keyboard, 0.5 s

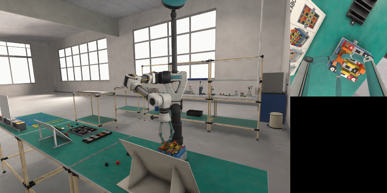R 114 459 1018, -1 100 0, 60 0 80, 17, tips 0 -12 199, 14 8 199, -13 8 199. Base. Camera 622, -1 14 99, 100 4 0

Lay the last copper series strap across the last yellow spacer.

> d29 f23 s15 q1 x15
